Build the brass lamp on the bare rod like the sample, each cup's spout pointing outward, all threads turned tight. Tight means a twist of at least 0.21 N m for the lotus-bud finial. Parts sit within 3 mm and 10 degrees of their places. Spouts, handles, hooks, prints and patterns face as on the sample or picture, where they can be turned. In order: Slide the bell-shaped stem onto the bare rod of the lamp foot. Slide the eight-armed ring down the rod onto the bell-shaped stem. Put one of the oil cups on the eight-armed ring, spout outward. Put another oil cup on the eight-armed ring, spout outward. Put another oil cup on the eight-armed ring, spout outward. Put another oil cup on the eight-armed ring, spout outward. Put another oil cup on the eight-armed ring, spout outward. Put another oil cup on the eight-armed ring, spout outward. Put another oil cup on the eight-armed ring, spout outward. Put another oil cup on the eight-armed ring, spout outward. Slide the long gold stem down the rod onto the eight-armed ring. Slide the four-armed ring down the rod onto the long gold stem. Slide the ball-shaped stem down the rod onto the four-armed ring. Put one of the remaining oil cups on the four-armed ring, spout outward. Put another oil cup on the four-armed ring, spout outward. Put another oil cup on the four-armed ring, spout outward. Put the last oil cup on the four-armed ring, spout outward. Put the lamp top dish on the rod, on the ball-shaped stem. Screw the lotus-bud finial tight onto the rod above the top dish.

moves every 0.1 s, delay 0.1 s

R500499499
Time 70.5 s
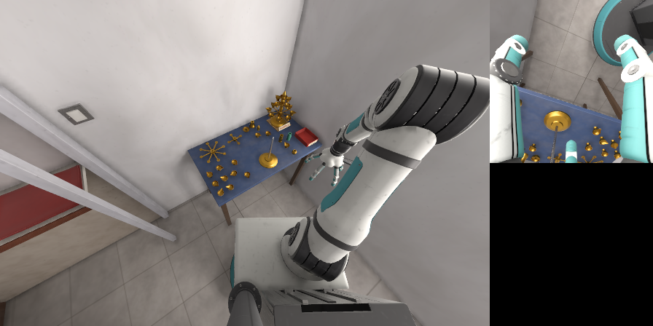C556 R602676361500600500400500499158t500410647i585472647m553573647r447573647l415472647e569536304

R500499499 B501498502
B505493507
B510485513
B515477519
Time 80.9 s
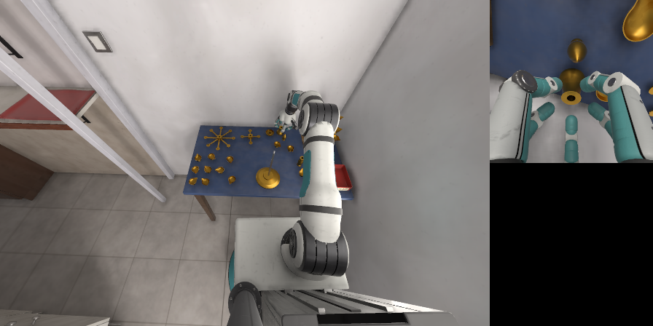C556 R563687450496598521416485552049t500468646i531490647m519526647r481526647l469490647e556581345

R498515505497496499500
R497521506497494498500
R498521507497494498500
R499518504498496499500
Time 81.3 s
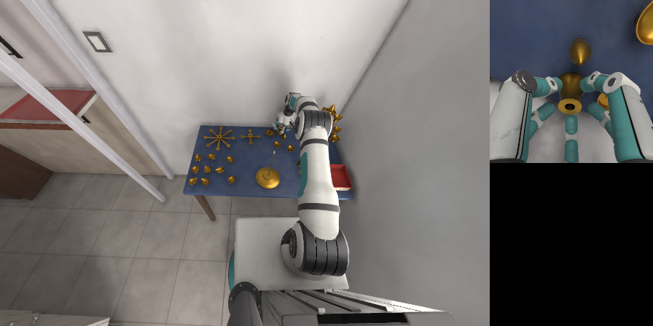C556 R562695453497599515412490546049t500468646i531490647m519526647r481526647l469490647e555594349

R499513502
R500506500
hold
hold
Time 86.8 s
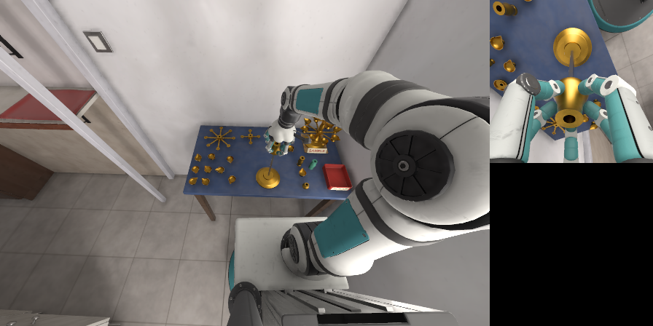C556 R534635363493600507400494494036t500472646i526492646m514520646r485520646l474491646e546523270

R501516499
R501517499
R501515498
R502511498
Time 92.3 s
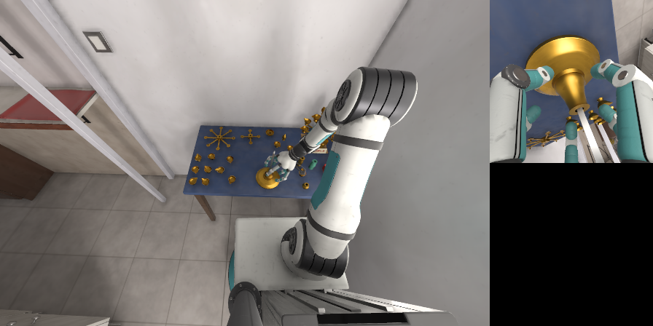C556 R539686364450587496414450495108t500439651i569478650m536550651r463550651l429477650e559542317

Rt500474496i538488484m516522495r484523495l460487481
Rt500484496i515495490
Ri511496491l489496491
Rl494498495
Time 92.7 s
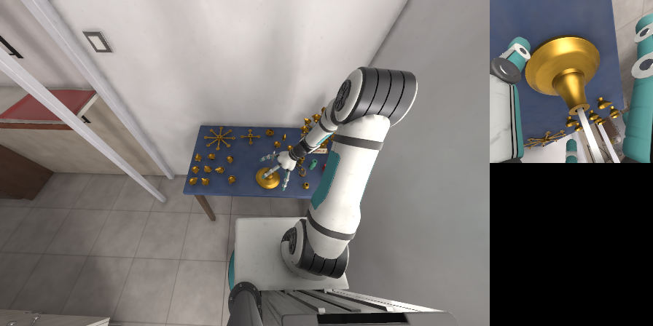C556 R539686364450587496414450495158t500409647i607465634m552572647r448572647l391464632e559542317

Rt500501500m501501500
Rt500499498i502499497m500500499r499501499l498499497
Rt500509503i502499497r499500499l498499497
Rt500512504r500500499l498500498
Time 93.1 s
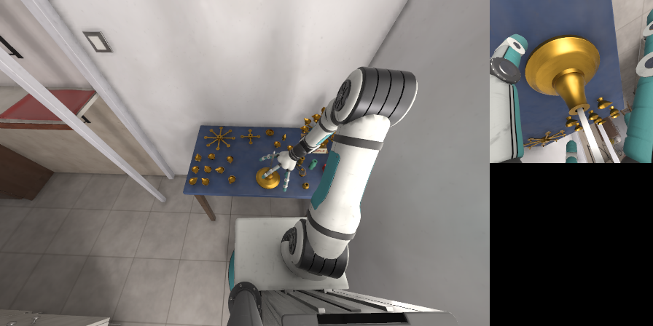C556 R539686364450587496414450495158t500411646i612463629m552572646r447573646l387463628e559542317

Rt500512504i499500500m498498500r501499500l501501501
Rt500513504i499501501m498497501r502498501
Rt500513503m498497501r502497501
Rt500513503m498497501
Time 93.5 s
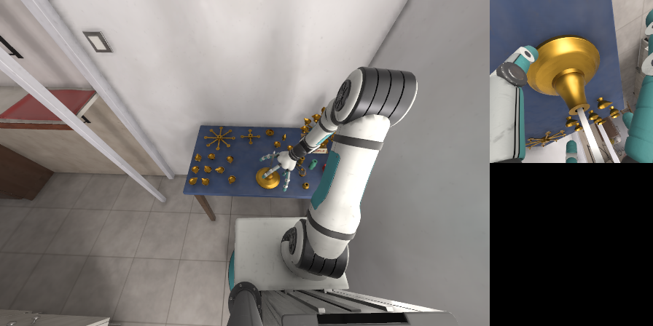C556 R539686364450587496414450495148t500428652i611464629m550569646r449571646l388464629e559542317

Rt500513502
Rt500513501r501498500
Rt500513501m499498500
Rt500512500r501498500
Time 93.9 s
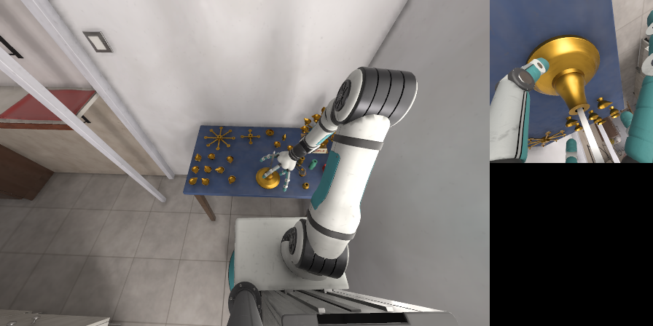C556 R539686364450587496414450495133t500445654i612464629m549567647r450569647l388464629e559542317

Rt500509500m499498500r501498500
Rt500506499m498498500r502498500
R500498499t500504499r502498500
R500491499t500503499m498498500r502498500
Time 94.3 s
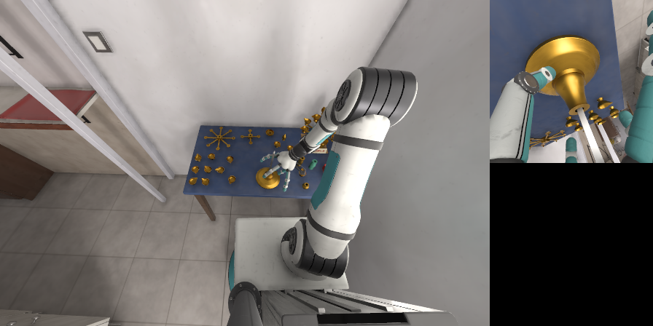C556 R539685364450587496414450495122t500455653i612464629m547564647r452566647l388464629e559542317

R500482499t500504499m499498500r502498500
R499471500m499498500r502498500
R497461502t500504499m499498500r502497500
R493455504t500504498m499498500
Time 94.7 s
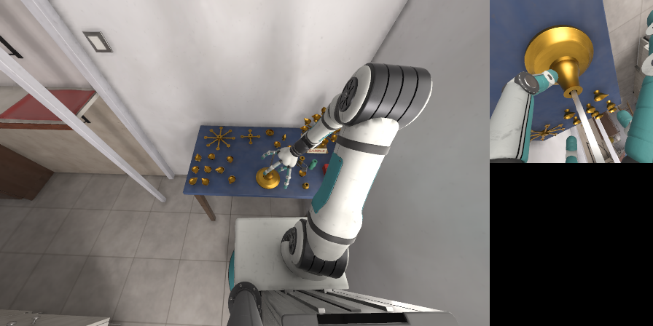C556 R538673364450587497413450495115t500459652i612464629m545562647r455563647l388464629e557536309

R488453507m498498500r501497500
R480456513t500504498r502498500
R474462517t500504498r501498500
R468472521t500505498r501499500
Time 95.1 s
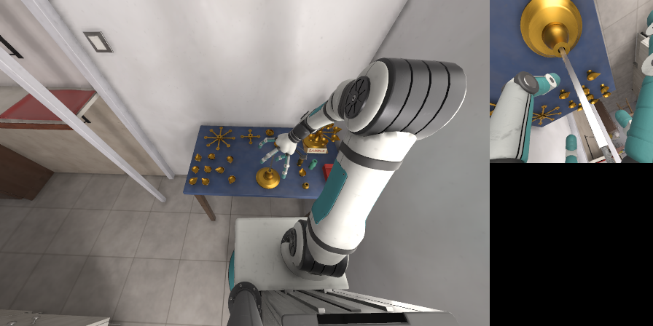C556 R530655370451587497413450495107t500464650i612464629m544560647r456560647l388464629e551530299

R465481523t500505497
R468490521
R472495518m500499500
R472499519497505499500
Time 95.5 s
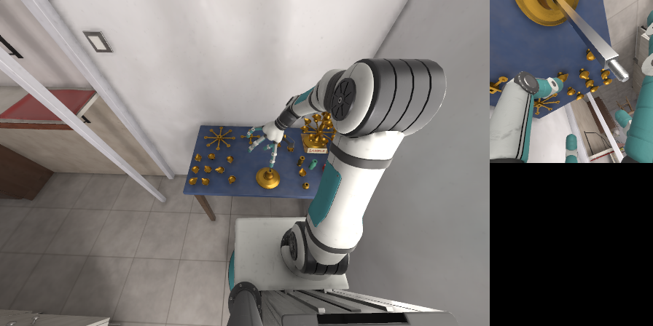C556 R516649379451587496413450495104t500469647i612464629m544560647r456560647l388464629e547532302

R468502521494512496500
R463505524490518493500
R460507526488523492500
R459508527488525491500
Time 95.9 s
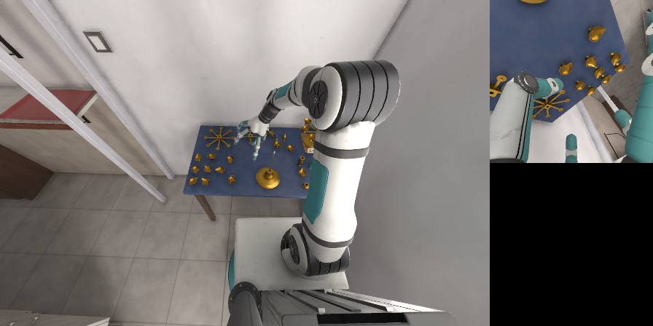C556 R500652390458591495411461524103t500469647i612464629m544560647r456560647l388464629e539537311

R459508527488526490500
R459509526489527490500
R460511526490527490500
R461514525491527490500
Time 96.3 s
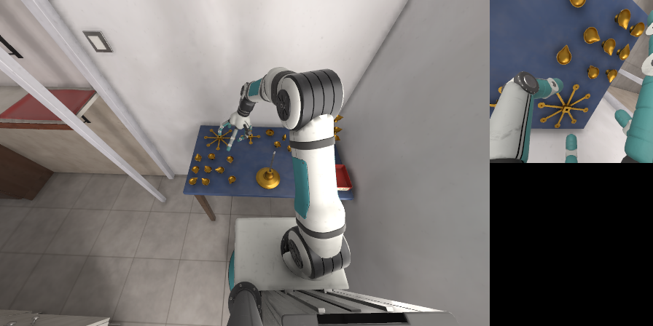C556 R482657402471595492424482563103t500469647i612464629m544560647r456560647l388464629e528548322

R462518525492527489500
R463522524493527489500
R466527522494528489500
R472532518495527490500
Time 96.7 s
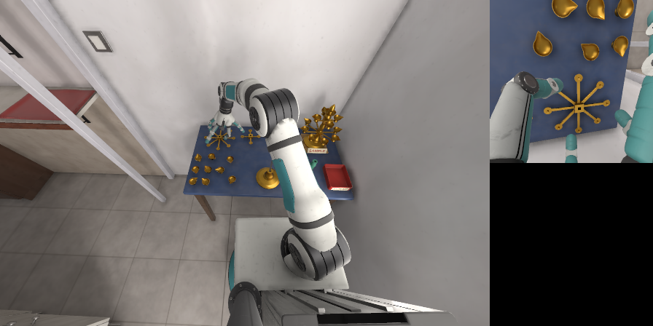C556 R466667413485598490455502589103t500469647i612464629m544560647r456560647l388464629e515567333

R477536515496526490500
R484538511498525490500
R489537506499523491500
R495528502499517493500
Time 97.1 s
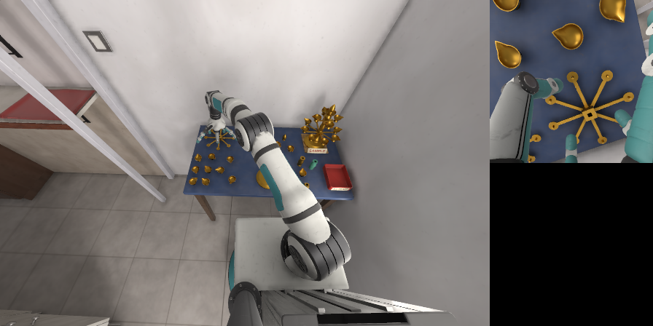C556 R458684418496599488492511599103t500469647i612464629m544560647r456560647l388464629e507591339

R499518500499511495500
R501508500500506498500
hold
hold
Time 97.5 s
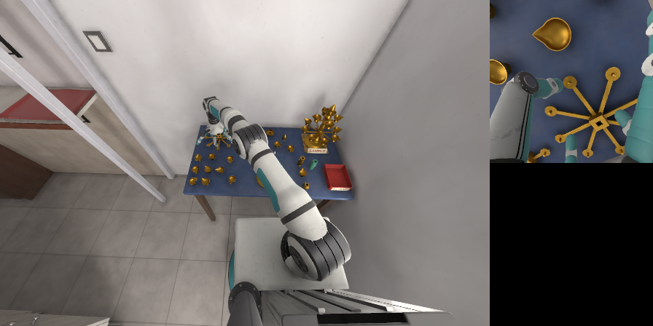C556 R457689419499599487504513599103t500469647i612464629m544560647r456560647l388464629e505599340

hold
R501499499
R501502499
R501509499
R500515499
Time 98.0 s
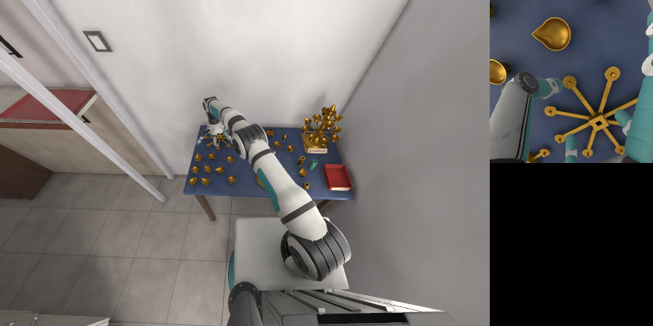C556 R457691419499599488503512599103t500469647i612464629m544560647r456560647l388464629e505600340

R500519499
R500518499
R501515499
R501509499
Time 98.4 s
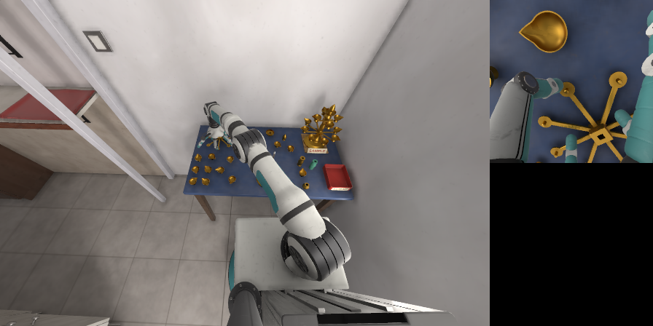C556 R457699419499599488503512599103t500469647i612464629m544560647r456560647l388464629e504608341

hold
hold
hold
Rr501499500
R502499498
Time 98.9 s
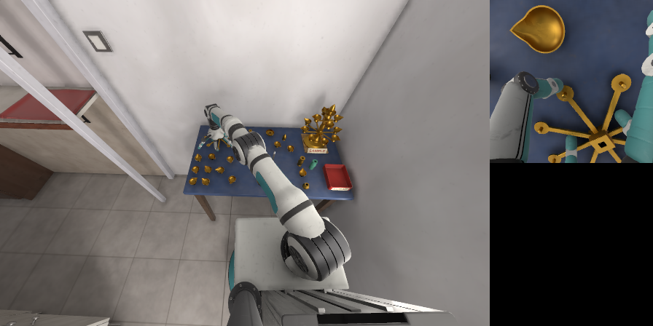C556 R457701419499599488503512599103t500469647i612464629m544560647r457560647l388464629e504609341

hold
Rr501499500
hold
Rr500499500
Rm499500500r499500500
Rt500503500i501499500m498498500r502497500l499500500
R501500498t500505500m497497500r503496500
Rt500505500m497497500r503496500
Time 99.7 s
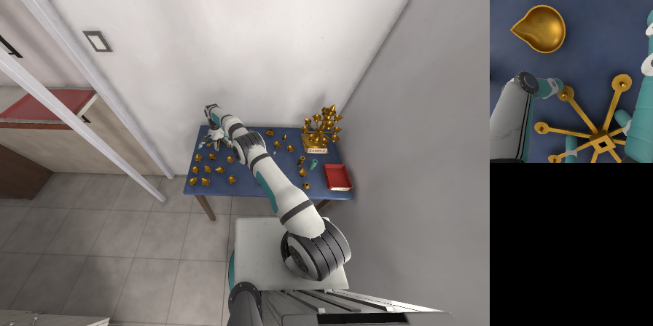C556 R457701419499599488503512599100t500471647i613463629m543559647r458558646l387464629e504608341

Rt500505500m497496500r503495500
R502500498t500505500m497496500r501499500
Rt500505500m497496500
Rt500501499m500499500r501499500
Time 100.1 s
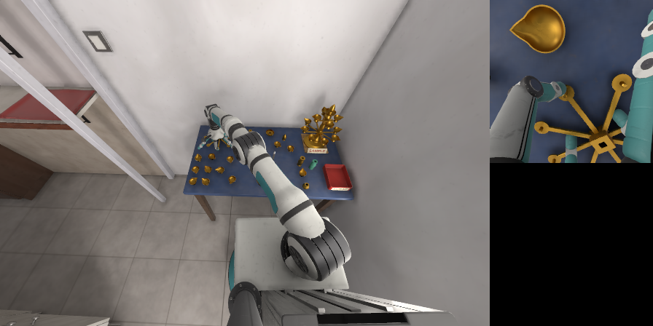C556 R457701419499599488503512599092t500476647i613463629m541556646r459556646l387464629e504608341

Rt500509496i499501501m495493501r506491501l502500502
Rt500517490i496502504m489485500r511484500l506501505
Rt500524486i494502505m484479499r516477499
Rt500523486i494502505l506502505
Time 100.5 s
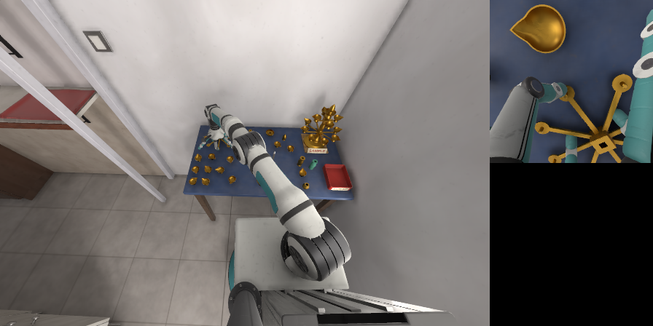C556 R457701419499599488503512599091t500477646i611464631m540555647r460555646l390464632e504608341

Ri494502505l506502505
Ri494502505l506502505
Ri494502505l506502505
Ri494502504l506502504
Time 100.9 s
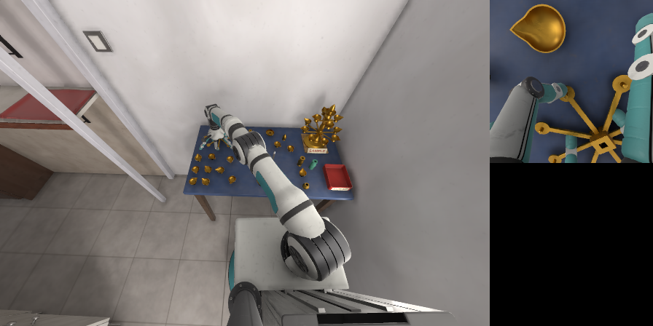C556 R457701419499599488503512599090t500477646i603466637m540555647r460555646l397466638e504608341

Ri497501502l504501503
hold
R501497498i498501501l502501501
R501490498l499500500
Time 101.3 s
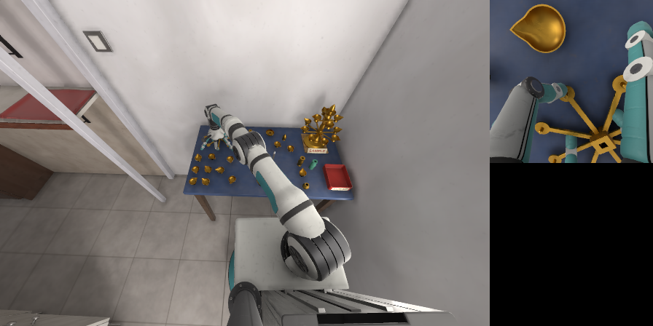C556 R457701419499599488503512599090t500477646i599468640m540555647r460555646l401468641e504608341

R502483498i497501502l499500499
R503476497i497501502l502501501
R507474493501501500500
R512471487500502500500t500516493i499500500m488484497r512485497l504501502
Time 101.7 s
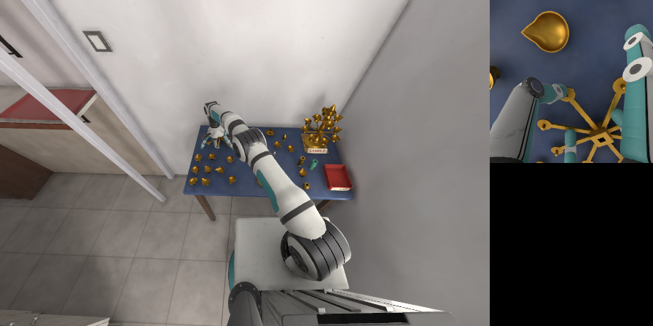C556 R458694418499599488503512599055t500494637i595469643m530542646r470540646l403468641e505597340

R519469480500502500500t500486512i509497494m501501501r499502501l493498495
R520473479500502500500t500482513i518494486m501501501r499501501l483494487
R512485487t500488509m500499501r501499501
Rt500500502
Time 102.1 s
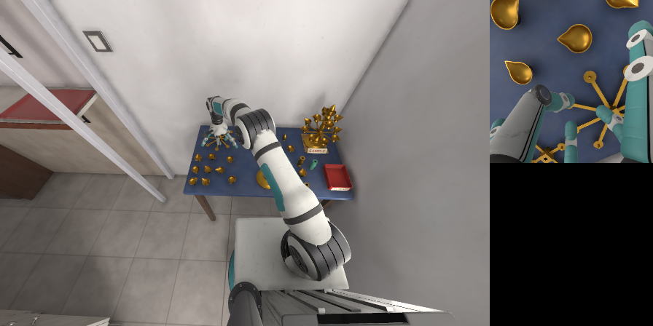C556 R465682411499599488506512599053t500486645i606466635m526537646r474535646l394465635e509578336

Rm498496500
Rt500504500m498497500r503497500
Rt500504500m498497500l499500499
Rt500504500m498497500r502497500
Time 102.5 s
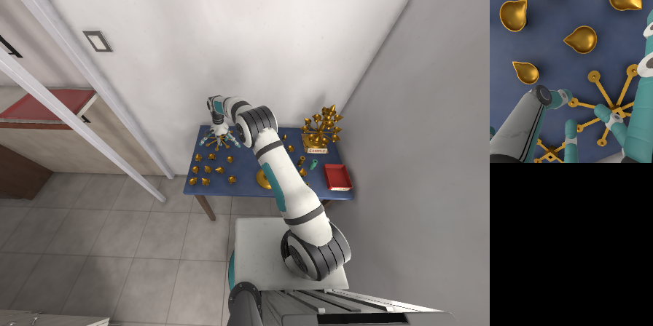C556 R465682411499599488506512599044t500489646i612464629m524533646r477531646l388463630e509578336

Rt500504500m498497500r502497500
Rt500492499i500500499m508511502r492510502l498500498
Rt500492499m508511502
Rt500492500i499500500m508511502r492511502l499500499
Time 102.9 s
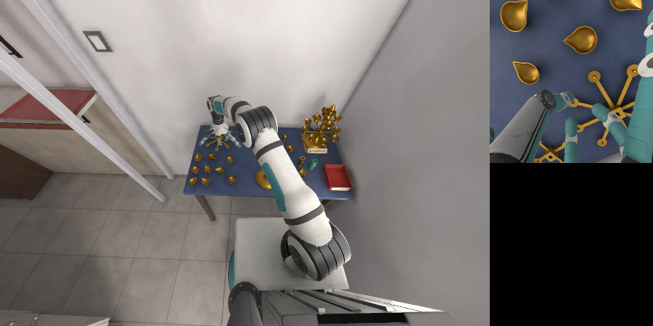C556 R465682411499599488506512599049t500488646i612464629m526535648r475534647l387463628e509578336

Rt500491500m508511501r492511501
Rt500490500m508511500r492511500l501500500
Rt500489501i501500499m508511500r492511500
Rt500491501m507510499r493510499l502500501
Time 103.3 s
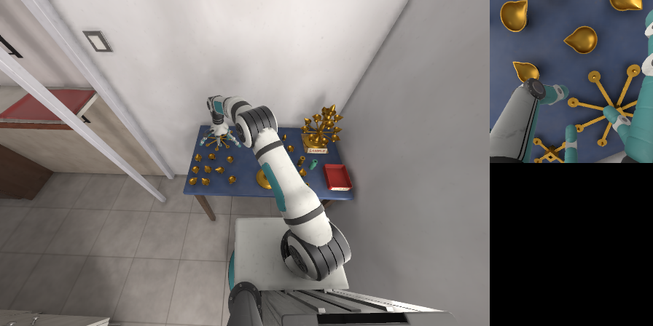C556 R465682411499599488506512599079t500477646i611464630m536549649r465547649l387463628e509578336

Rm506509498r493510498
hold
Rr497505499
hold
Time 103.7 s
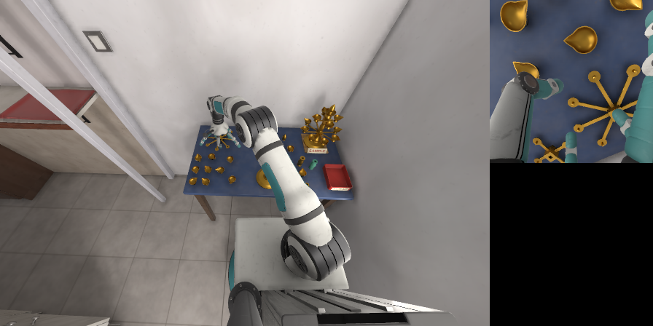C556 R465682411499599488506512599100t500469647i610464630m542558647r458558647l389464629e509578336

hold
R496501503500501500500
R489504508500502500500
R483508513500503500500
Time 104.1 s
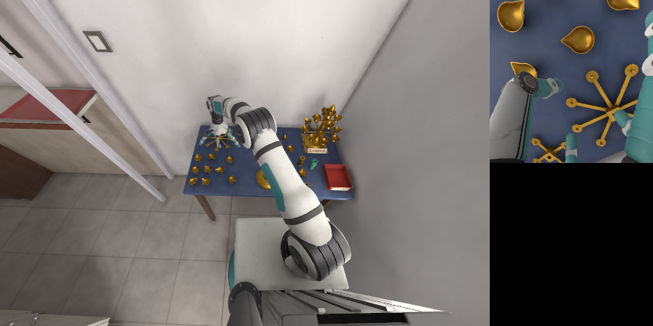C556 R462684413499599487508513599102t500469647i610464630m543559647r457559647l389464629e507582337

R481510515500503500500
R486512511501503500500
R492511505501502501500
R497505501
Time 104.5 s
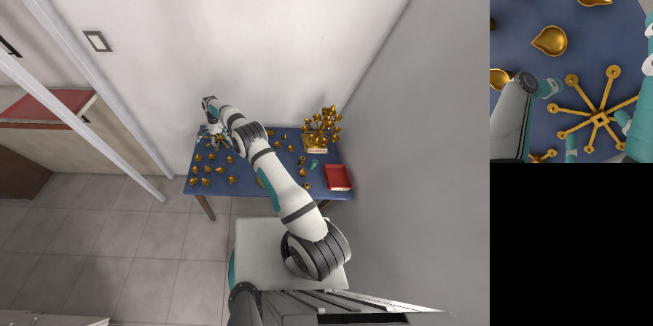C556 R456689418498599488512512598102t500469647i610464630m543559647r457559647l389464629e505597339

hold
hold
R501506499
R501514499
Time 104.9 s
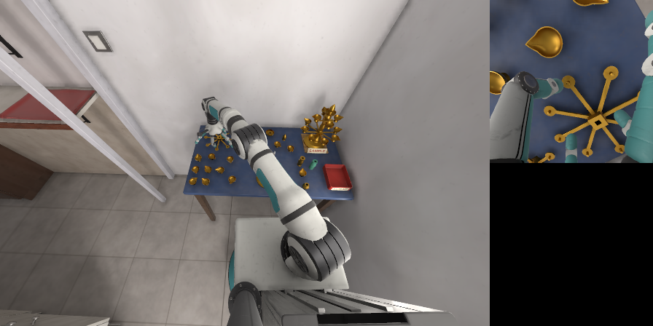C556 R455690418498599488512512599102t500469647i610464630m543559647r457559647l389464629e504599340

R501519499500499500500
R501519499
R501516498
R501511499500500500500
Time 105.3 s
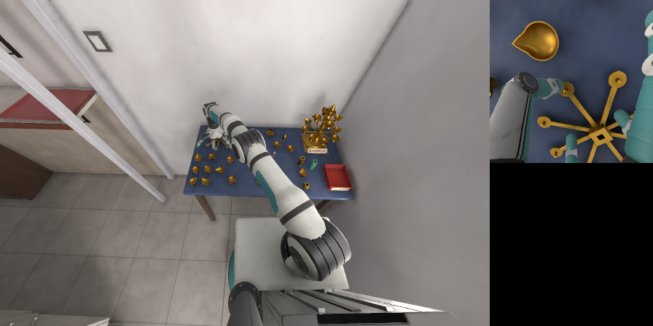C556 R455699418498599488511512599102t500469647i610464630m543559647r457559647l389464629e504606340

R502506499
hold
Rr499501500
R501499498500500500500r498501499
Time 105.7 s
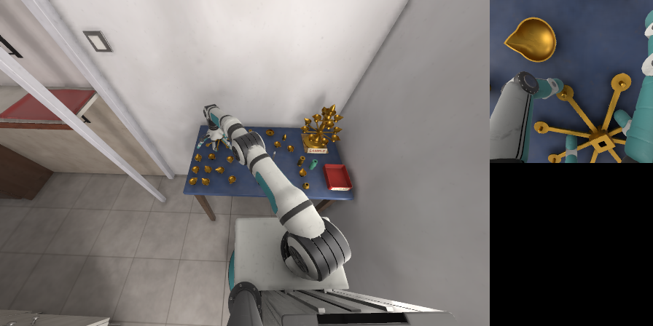C556 R455701418499599488511512599102t500469647i610464630m543559647r457559647l389464629e504608340

Rt500502500i502499499m499499500r500499500l499500500
Rt500505500m498496500r503496500
Rm498496500l499500500
Rt500505500m497496500r503496500
Rt500505500m497496500r503496500
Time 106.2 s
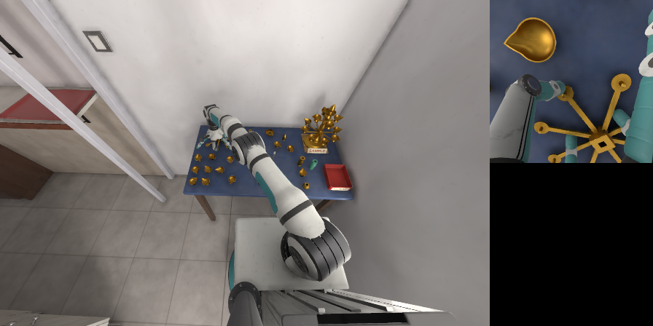C556 R455701418499599488511512599094t500474647i613463629m541556647r459556647l387463629e504608340

Rt500505500m497496500r500499500
Rt500504498r502497500l501500501
Rt500513493i497501503m492489500r508489500l504501504
Rt500520487i495502504m487482499r514481499l506502505
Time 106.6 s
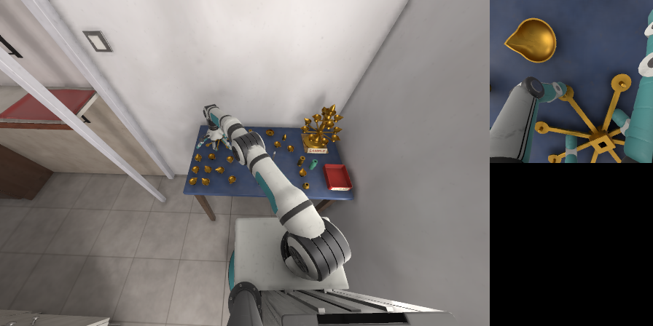C556 R455701418499599488511513599091t500476647i612464630m540555646r460555646l388463630e504608340

Rt500523486i494502505m485480499r516479499l506502505
Ri494502505l506502505
Ri494502505l506502505
Ri494502504l506502505
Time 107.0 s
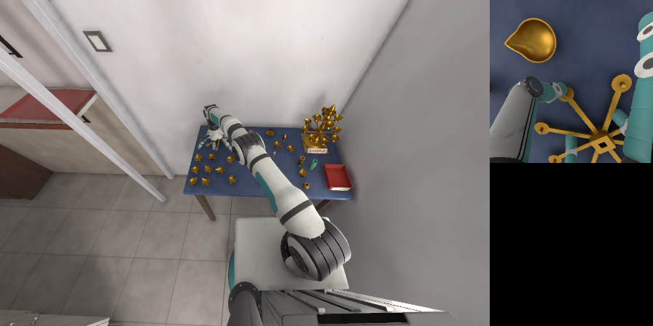C556 R455701418499599488511512599090t500476646i605466636m540554646r460555646l395466636e504608340

Ri494502504l506502504
Rt500522487i494502504
Ri493502504
Ri493502504l504502502
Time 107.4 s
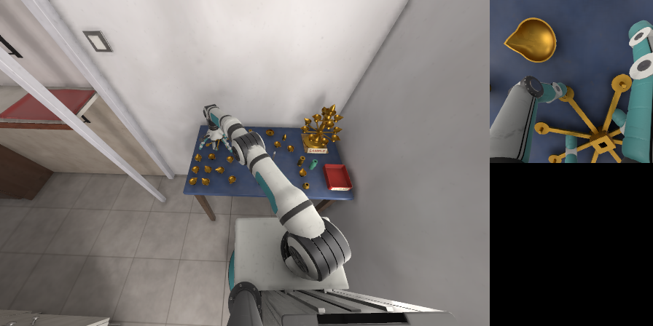C556 R455701418499599488511512599090t500476646i597468641m540554646r460555646l402468640e504608340

Ri494502503l505502503
R501492498i495502503l505502503
R502485498i496501502l505501503
R502478498
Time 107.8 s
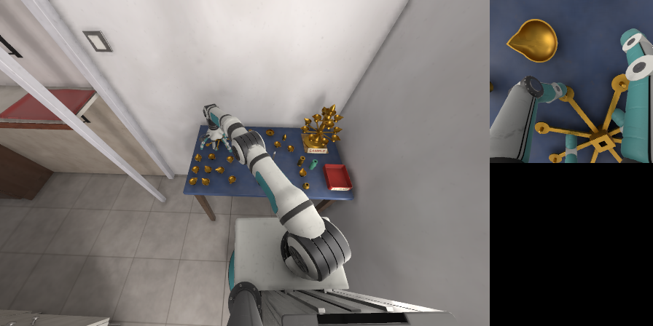C556 R456698418499599487511513599090t500476646i591471644m540554647r460555647l407470644e504606340

R504475496
R510470490501501500500
R517467484
R523465478502502500500
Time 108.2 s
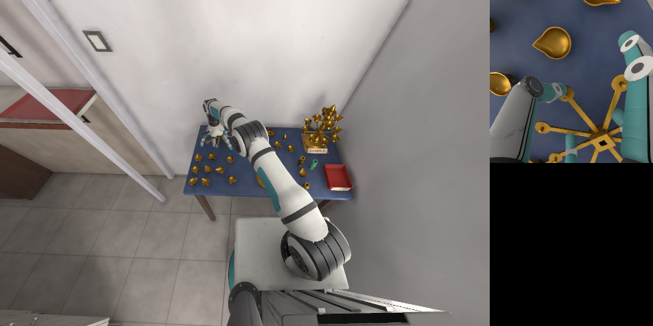C556 R459687414498599487512513598090t500477646i590471644m540554647r460555647l409470645e506587338

R527466473m484481498l499500499
R529466470501502500500
R530466470l500501500
R530465470500502499500l502501501
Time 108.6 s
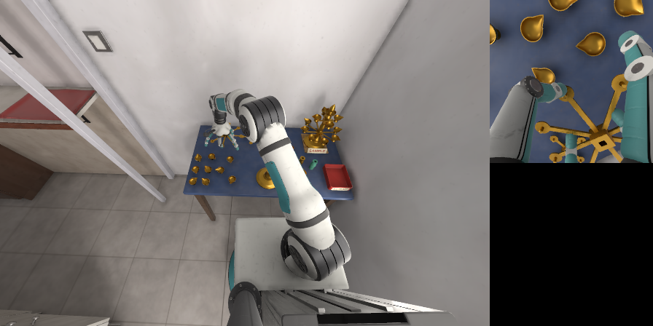C556 R471673402497599488515512598090t500477646i590471644m540554647r460555647l409470644e514562329

R530465470
R530466470500502499500
R530466470
R530466470501502500500
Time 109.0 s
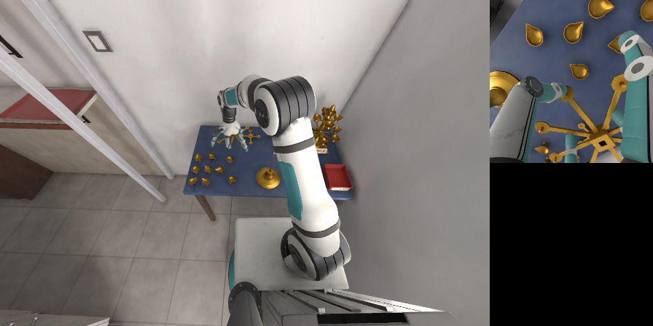C556 R484659389498599487517513598090t500477646i590471644m540554647r460555647l410471645e522545316

R530466470
R531467469500502499500
R531468469500502499500
R531469469
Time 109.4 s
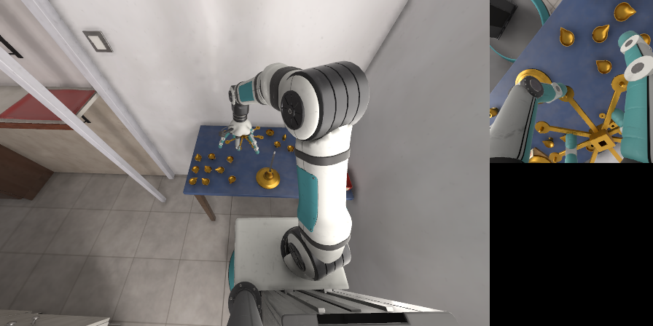C556 R497645375497599488521513597090t500477646i590471644m540554647r460555647l411471645e532532300

R532470468501501499500
R534472467500502499500t500521488m483482499r516480499
R534474467500502500500
R535478466501502500500
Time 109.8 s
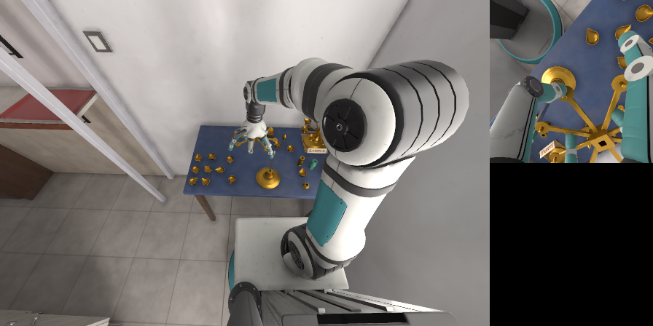C556 R511634361497599488523513597090t500477646i590471644m539555647r459555647l411471645e541525282

R536483465501502499500
R533489467
R529495471500501499500
R521502480m485481498r517481498
